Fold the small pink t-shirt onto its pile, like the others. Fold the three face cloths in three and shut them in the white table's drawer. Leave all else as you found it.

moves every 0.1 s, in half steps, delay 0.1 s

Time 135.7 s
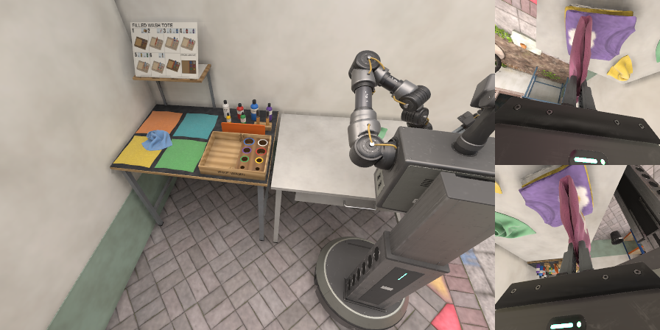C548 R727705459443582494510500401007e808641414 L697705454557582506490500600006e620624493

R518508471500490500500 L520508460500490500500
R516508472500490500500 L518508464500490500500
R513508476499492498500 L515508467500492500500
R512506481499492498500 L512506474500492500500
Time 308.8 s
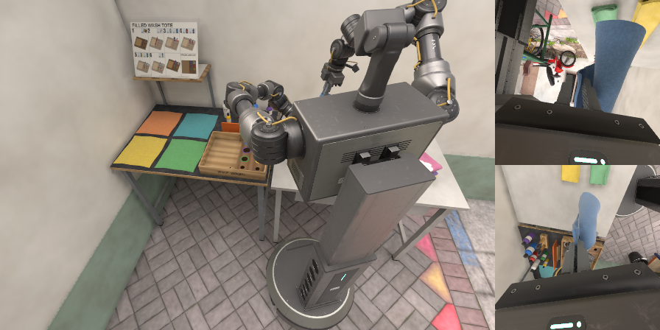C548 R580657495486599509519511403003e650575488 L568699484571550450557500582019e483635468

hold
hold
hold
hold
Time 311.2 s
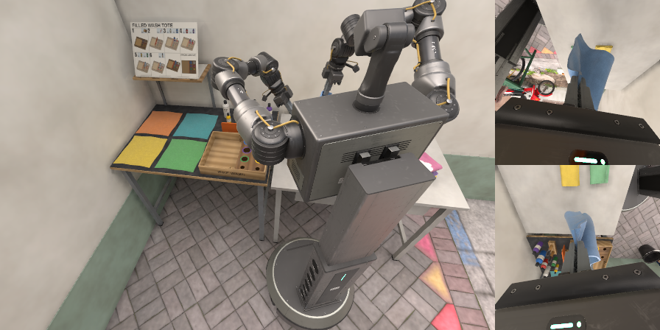C548 R584661504487599507504508400003e653579490 L547681501551584480538498592003e473606465

R513504525501510502500 L483468538512486521500
R513504525501510502500 L488468538512486521500
R512504523500508500500 L490470538510486520500
R512504523500508500500 L497472537509488518500
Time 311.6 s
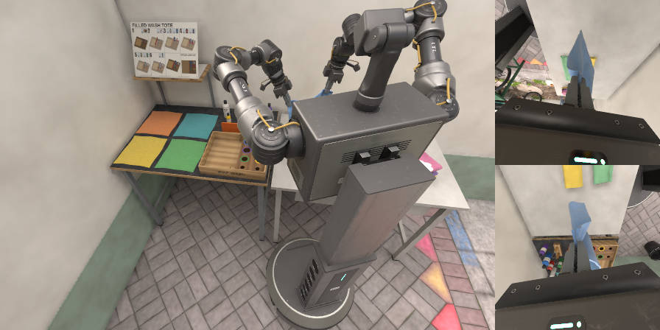C548 R587661509487599508497508400003e655581490 L544675509540591492530496595003e479598466

R512504523500508500500 L496474540508488516500
R511504526500508500500 L497474541508490516500
R511504526502510499500 L501474544507490519500
R513502525502510499500 L501476544507488519500
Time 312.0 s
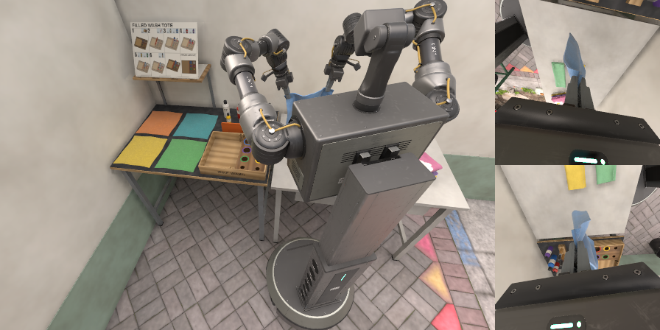C548 R589662515487599509492508401003e655582491 L543669517529596499523494597003e490591467

R513502525500510500500 L502476543508488516500
R511502522500508500500 L502478538506490515500
R509502518500506500500 L501482532505492513500
R505502513502504499500 L500488523506494510500
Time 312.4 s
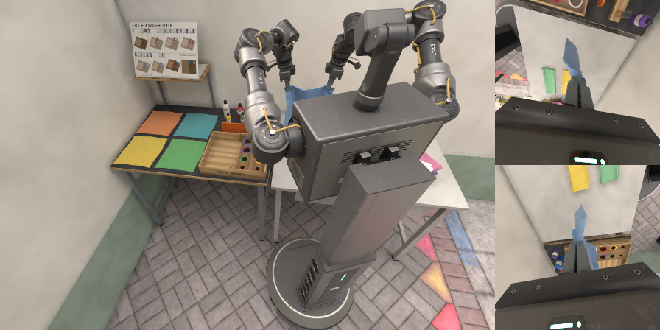C548 R591663519488599510486508401003e655583491 L544665526517598505517492598003e503588468

R502500508500504500500 L500490516504496507500
R499500503
hold
hold
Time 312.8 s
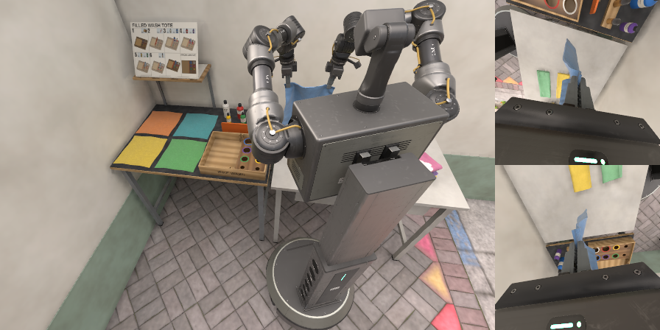C548 R592663521488599510484508402003e655583491 L544663529513599507515491598003e506587468

hold
hold
hold
hold
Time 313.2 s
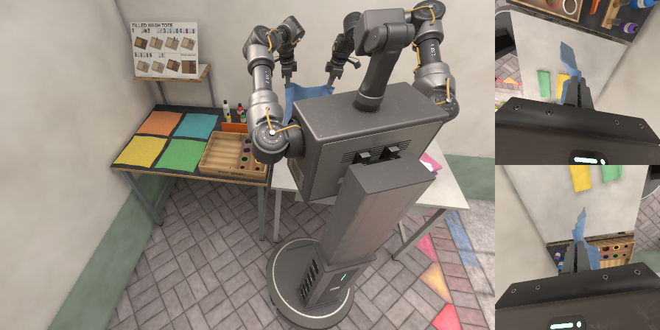C548 R592663521488599510484508402003e656583491 L544663529513599507515491598003e506587468

hold
hold
hold
hold
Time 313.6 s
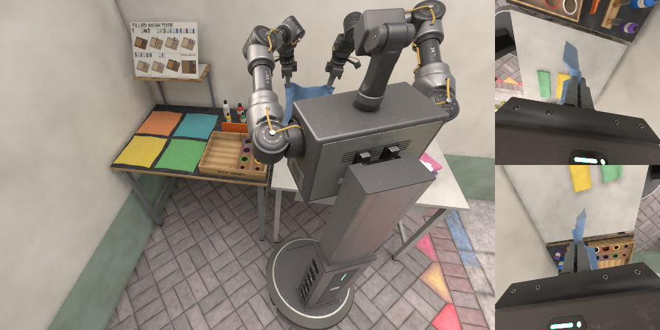C548 R592663521488599510484508402003e655583491 L544663529513599507515491598003e506587468

hold
hold
hold
hold
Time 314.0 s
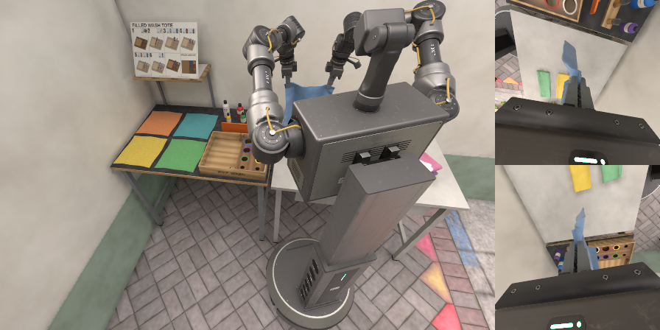C548 R592663521488599510484508402003e655583491 L544663529513599507515491598003e506587468

hold
hold
hold
hold
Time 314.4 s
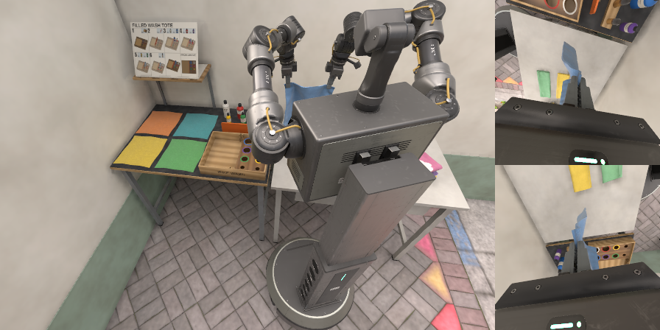C548 R592663521488599510484508402003e655583491 L544663529513599507515491598003e506587468

hold
hold
hold
hold
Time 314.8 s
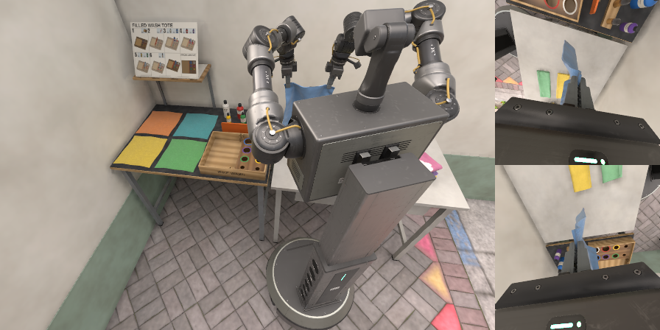C548 R592663521488599510484508402003e655583491 L544663529513599507515491598003e506587468

hold
hold
hold
hold
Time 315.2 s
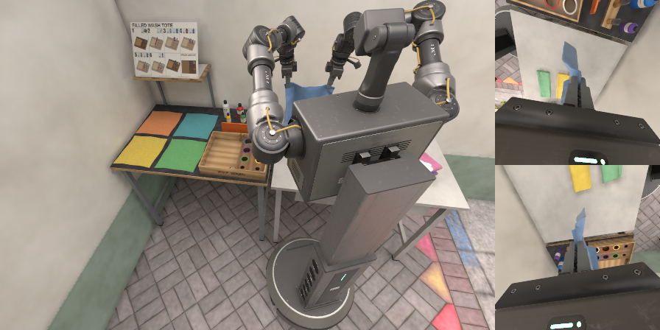C548 R592663521488599510484508402003e655583491 L544663529513599507515491598003e506587468

hold
hold
hold
R500506500e496498498 L498506501e499500498
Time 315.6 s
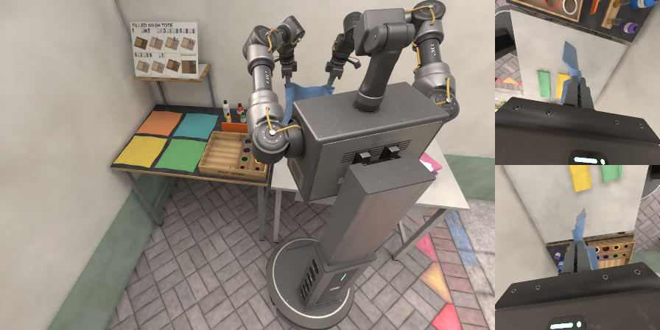C548 R592663521488599510484508402003e655583491 L544663529513599507515491598003e506587468

R500518500e496510498 L498518501e499512498
R500530500e497528499 L500532500e497530499
R500542500e498542501 L500544500e496542500
R500550500e499548503 L500550500e496546500
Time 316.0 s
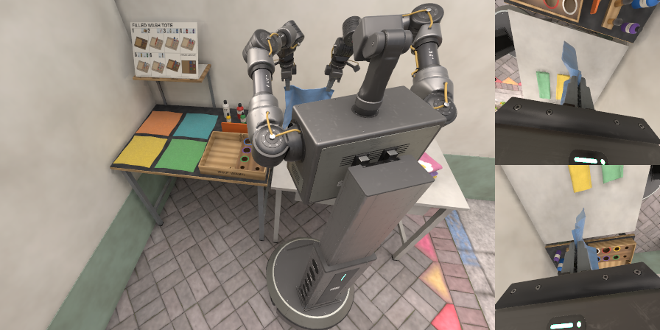C548 R592669521489599510484508402003e655588491 L544669529513599507515491598003e506593468

R500552500e499548503 L500550500e497548502
R500542500e498542501 L500542500e498542501
R500534500e499536498 L500534500e499536498
R501536497e499540498 L501536497e499538498
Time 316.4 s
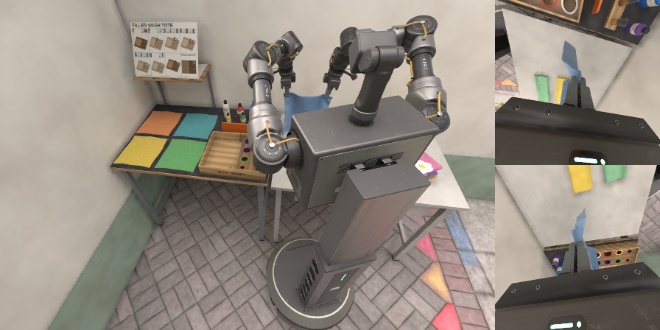C548 R592679521489599510484508402003e655597491 L544679529513599507515491598003e506601468

R501542497e500544500 L501540497e499542498
R500544500e498544501 L500542500e500544500
R500544500e498544501 L499544503e500544500
R500540500e498542501 L501542502e500542500
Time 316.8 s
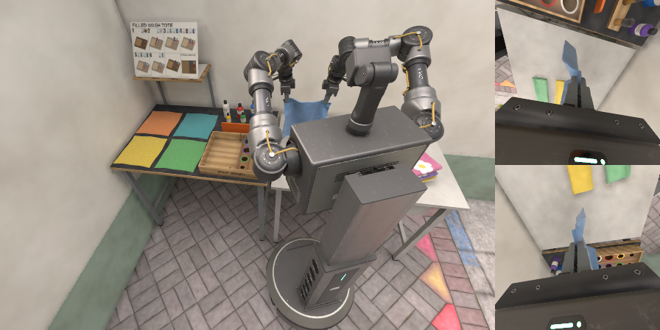C548 R592688521489599510484508402003e655606491 L544687529513599507515491598003e506610468

R499538498e498540501 L500540500e497540499
R499536498e497538499 L499536498e497538499
R500538500e497540499 L499538498e497540499
R500542500e500542500 L500540500e497542499
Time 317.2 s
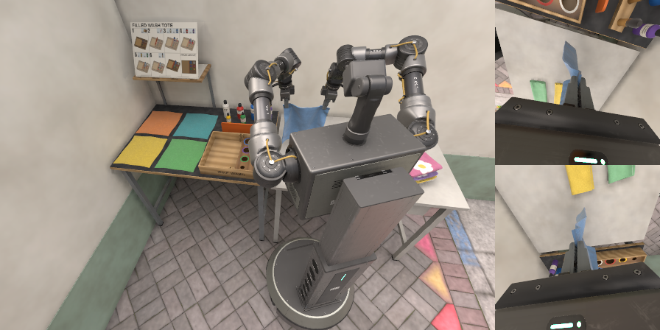C548 R592696521489599510484508402003e655614491 L544696529513599507515491598003e506619468

R500540500e500540500 L500540500e500540500
R500528500e498532497 L500528500e501532497
R500512500e498518497 L500512500e502518496
R501502497
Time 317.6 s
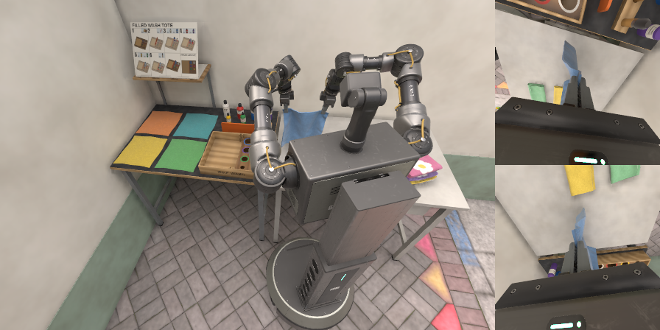C548 R592702521489599510484508402003e655621491 L544702529513599507515491598003e506625467

hold
hold
L500502500
L500502500
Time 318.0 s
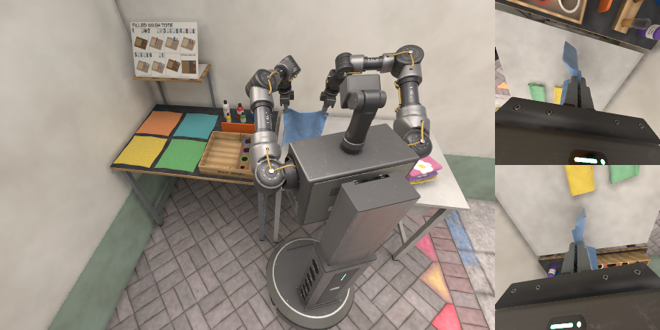C548 R592702521488599510484508402003e655621491 L544702529513599507515491598003e507625467

hold
hold
R502500508502500499500 L500500507502498499500
R504500519506500499500 L501500518506498499500
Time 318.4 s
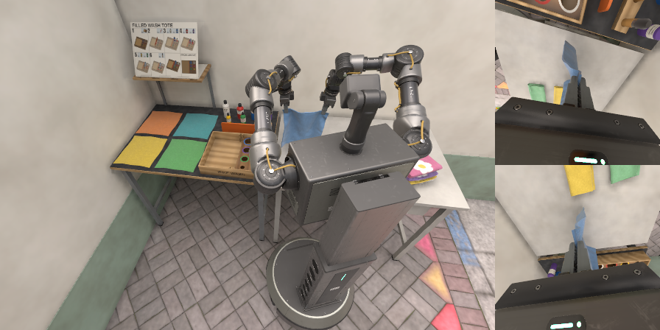C548 R592702522489599510484509402003e655621491 L544702529513599507515491598003e507626467

R505500532508502498500 L502500531509498499500
R509500542511502498500 L504500542511498498500
R512500547512500497500 L503500547512498497500
R512500547512500497500 L503500547512498497500
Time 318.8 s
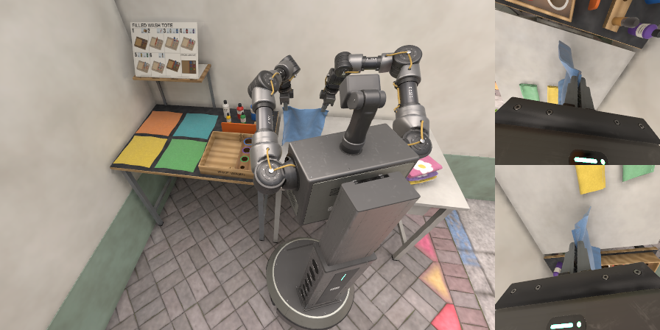C548 R594702529490598517484515402003e654622491 L544702537514598514514484598003e510628468

R508500537511500498500 L502500538511498498500
R505500525507502500500 L503502524509498499500
R503508510 L501508509
R501516497503500501500 L498516497
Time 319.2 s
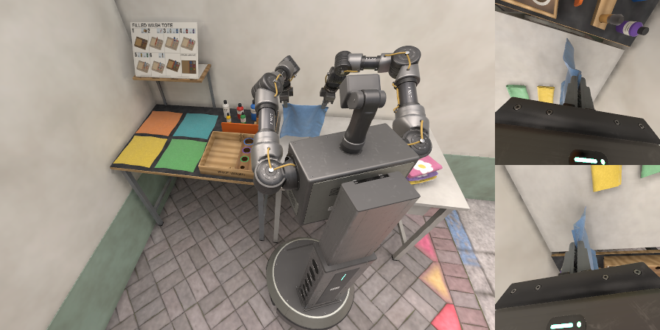C548 R595702535491597522484520403003e654622492 L545703542515597519513479597003e512630469

R497524488 L497524490
R497528483 L498528485
R496524477 L498524478
R496518470499500498500 L496518470497500499500
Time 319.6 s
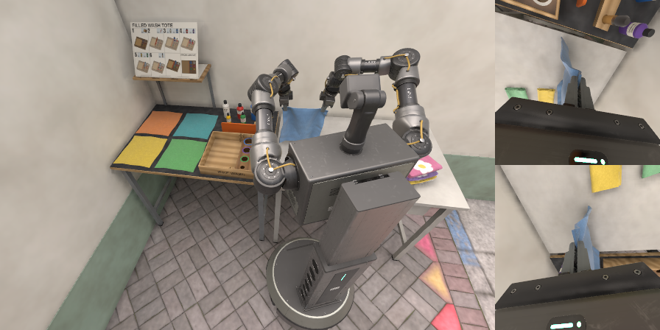C548 R595708532491597522484521403003e655625493 L544708539515597520513478597003e506632469

R494514459497500499500 L494514459
R493512453496500500500e503498498 L493512453497500499500
R494512450496500500500e503498498 L492512451496500500500
R494514450496500500500e503502501 L494514450
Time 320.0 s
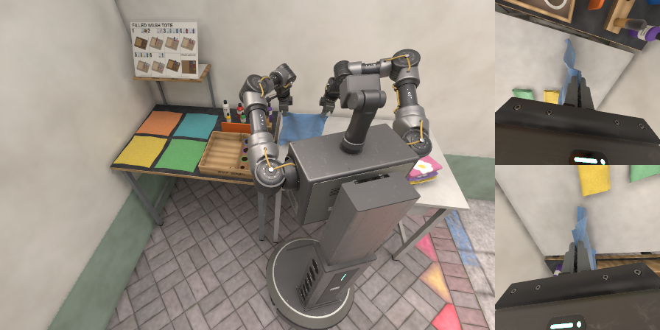C548 R593710523491598520484518403003e656626492 L543711531515597517513481597003e497631468

R495520452e502508503 L495518452496500500500
R494522455e499508503 L494522455
R493526457498500501500e498512504 L495526456497500499500
R493528457496500500500 L494528455497500499500
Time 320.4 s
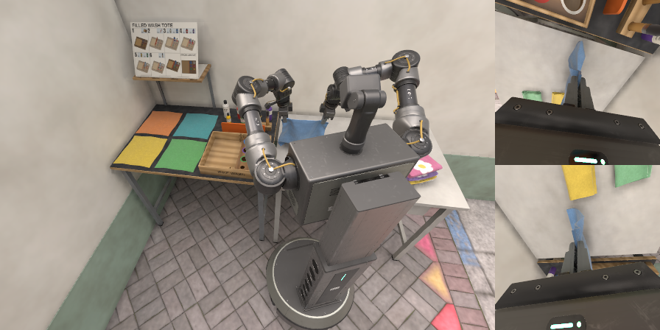C548 R592715514490598518484517403003e656627493 L542715521514598515513483598003e490632467

R494530455 L494530455
R494532455 L494534455498500501500
R494532455498500501500 L494534455497500499500e480510498
R493534453496500500500 L496534454496500500500e479508496
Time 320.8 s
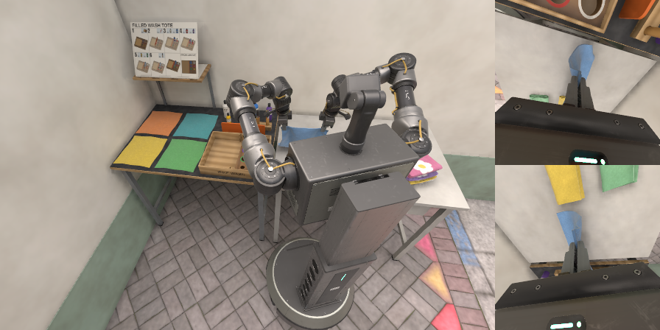C548 R591722504490598516484515402003e654631495 L541722512514598514513484598003e484635467

R495536452 L493534453e477516497
R494538450 L492536451
R494538450498500501500 L494538450497500499500
R493540449497500502500 L493540449496500500500
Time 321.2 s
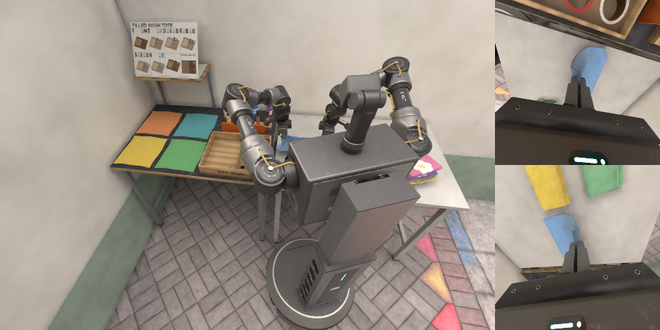C548 R590729494490598515485513402003e650636497 L539729502514598512513486598003e479639466

R494542448496500500500 L494542448
R494540450 L494540450498500501500
R494538450498500501500e465524507 L494540450496500500500
R493538449498500501500 L493538449
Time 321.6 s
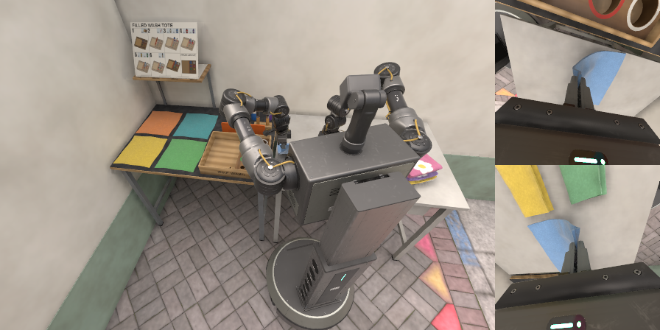C548 R588738483490599513485511402003e644642499 L538738491514599510513488598003e475645466

R492534451 L494536450
R495534452497500499500 L495534452498500501500
R494532455 L494532455
R495534452496500500500 L494532455497500499500e495522499
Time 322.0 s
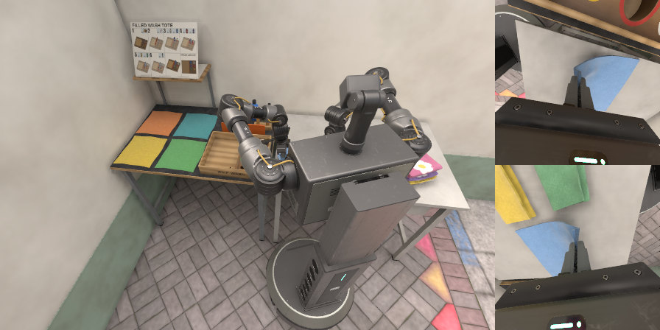C548 R587745473490599511485510402003e636649500 L537745481513599509513490599003e473651466

R493528457 L495528456497500499500e497518499
R495526461 L494526459
R496522463498500501500 L495524461498500501500
R496520465 L496520465497500499500
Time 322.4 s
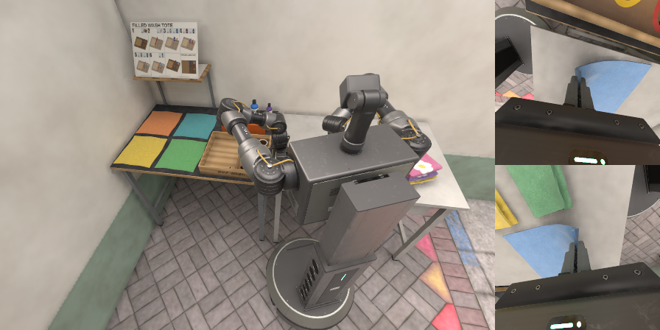C548 R586751465489599510485508401003e628655500 L535751472513599507513491599003e472655465

R496516470497500499500 L497516472496500500500
R496512477497500499500 L497512479
R498506489 L498506489
R500502496498500501500 L500502496
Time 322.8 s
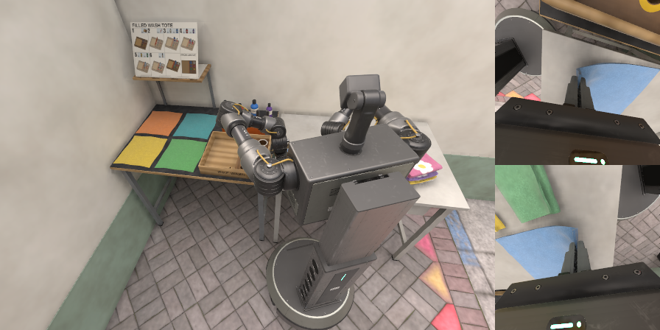C548 R585754460490599509485507401003e624658499 L535754468513599506514493599003e471657465

hold
hold
hold
R500500500
R501498506497500499500 L500498504497498499500
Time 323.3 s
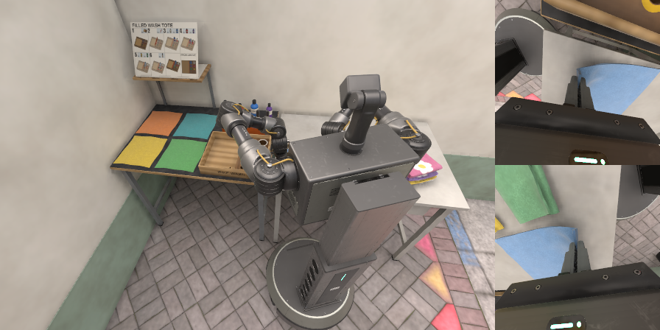C548 R585754460489599508485507401003e624659500 L535754468513599506514493599003e471657465

R502498515494498501500 L500498512494498501500
R504496526489496502500 L501496521489496502500
R505496532486494504500 L502496527485496502500
R505496536485494502500 L504496530482496501500
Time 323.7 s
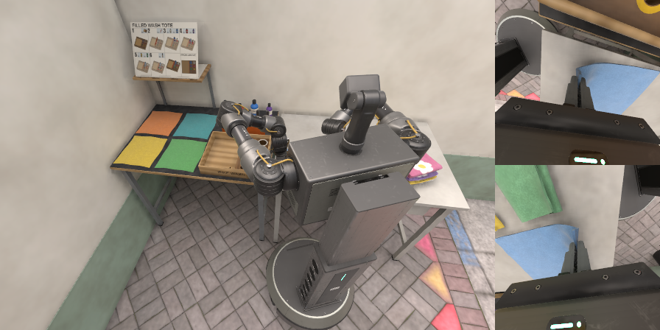C548 R586753464489599503487502401003e635658500 L535753471513599501512498599003e472656466

R505498539485496502500 L504496530482498501500
R504500537485498502500 L503498528485498502500
R503502536485498502500 L502502527485500502500
R506506534485498502500 L504506526485500502500
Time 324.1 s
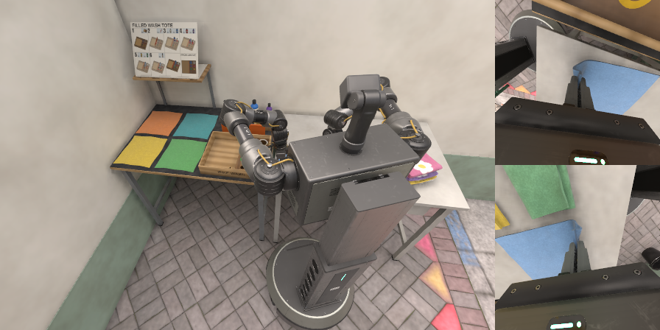C548 R586753472487599492490491401003e647659500 L536753477512599489510510599003e477656467

R504508535485500502500e527500495 L504508526485500502500
R505510532485500502500 L504510526488502503500
R504510530486500504500 L503512524488502503500
R504514526488500503500 L501514521487500501500
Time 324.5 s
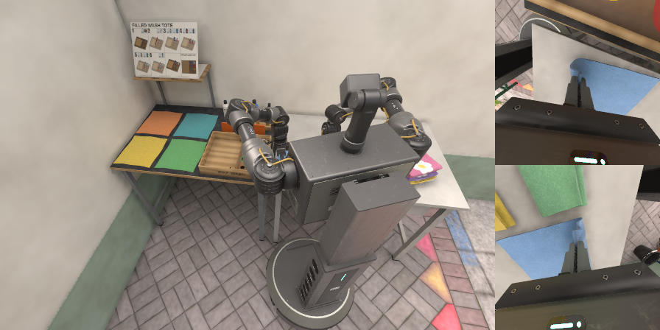C548 R587755479486597481491480402003e652660499 L536755482510597479511520597003e484658470

R503514524488498503500 L502514520487500501500
R502518520487498501500 L501518518488502503500
R502518520488500500500 L502520515488502503500
R503520517489500502500 L503520512489500502500
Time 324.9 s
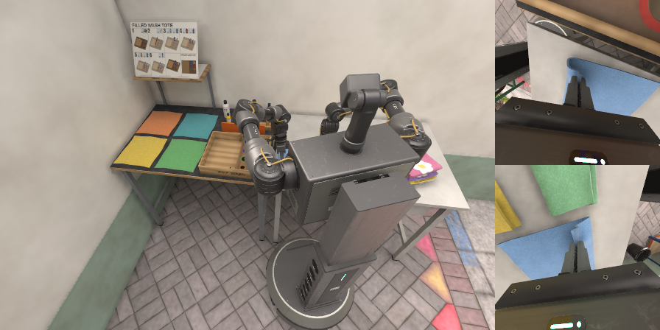C548 R588758484485595472492471405003e652663499 L537758486509595470511529595003e492661471

R503518512491500501500 L502518511491500501500
R502518511491500501500 L501516509492500502500
R501514509494500501500 L501514509494500501500
R501512506496500500500 L501512506496500500500
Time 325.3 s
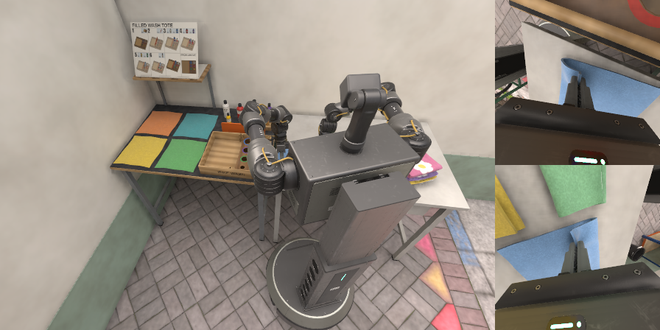C548 R588762487484593466492465407003e652666499 L537762489508593464511535593003e499664472

R500510504496500500500 L502510503496500500500
hold
hold
hold
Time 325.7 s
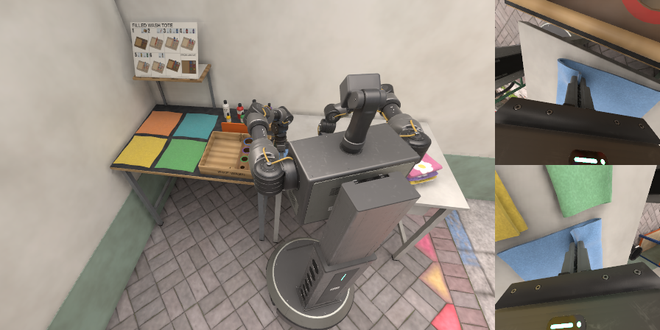C548 R589763488484592464492463408003e651667499 L537764489508592462511537592003e501666472

R501500502504500500510 L498500501503500498510
R500500504509500499513 L499500503508500498513
R500498504512500497500 L500500504512500500500
R500498507515500498512 L500500507515500498512
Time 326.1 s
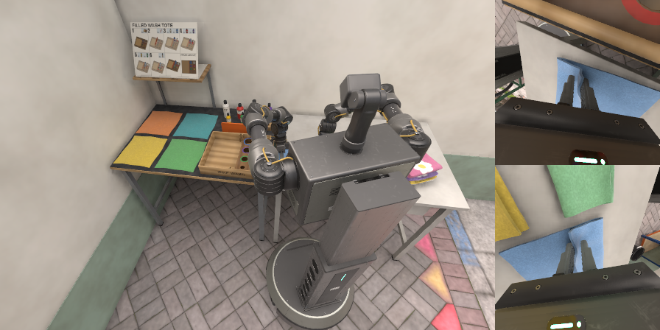C548 R589763488484594468492467406016e651666499 L537764490509593465511534593016e498665472

R500500507515500498500 L501498509517498497500
R502500511515502498512 L500498512517498497512
R502498511515502498500 L502498511515500498500
R503498512518502499506 L503498512515500498506
